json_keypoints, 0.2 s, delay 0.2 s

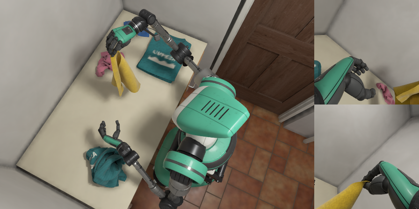R 549 -90 1320, 38 63 -68, 14 69 71, 0, tips 14 43 124, 22 49 125, 7 50 125, -12 47 122, -28 48 109. L 491 144 1023, 50 -85 -17, -86 -50 0, 55, tips 15 -12 125, 21 -82 125, 4 -82 125, -12 -81 122, -28 -83 109. Base. Camera 142 349 2187, 14 -33 -93, -90 -43 2
{"right": {"points": [504.3, -165.5, 1402.1, 547.9, -97.3, 1312.9, 550.7, -83.5, 1327.1], "thumb": [14.4, 43.0, 124.2], "index": [21.5, 49.2, 125.3], "middle": [7.3, 49.5, 125.4], "ring": [-12.4, 47.1, 122.0], "little": [-28.0, 48.4, 109.0]}, "left": {"points": [431.2, 246.0, 1043.9, 458.4, 125.0, 1023.1, 523.3, 162.9, 1023.4], "thumb": [15.1, -11.5, 124.6], "index": [21.2, -81.7, 125.2], "middle": [4.0, -81.7, 125.4], "ring": [-12.1, -81.5, 122.1], "little": [-27.8, -82.7, 109.2]}, "base": [0.0, 0.0, 0.000]}

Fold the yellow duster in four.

{"right": {"points": [504.6, -165.7, 1402.0, 548.1, -97.5, 1312.9, 550.9, -83.6, 1327.0], "thumb": [20.5, 79.5, 103.7], "index": [18.6, 27.2, 114.2], "middle": [4.9, 39.2, 119.2], "ring": [-12.4, 47.9, 122.0], "little": [-27.9, 48.4, 109.0]}, "left": {"points": [453.7, 206.2, 1058.2, 468.4, 84.4, 1039.1, 527.8, 108.3, 1039.3], "thumb": [15.2, -17.1, 124.6], "index": [21.2, -75.6, 125.2], "middle": [4.0, -75.7, 125.4], "ring": [-12.1, -75.4, 122.1], "little": [-27.8, -77.5, 109.1]}}
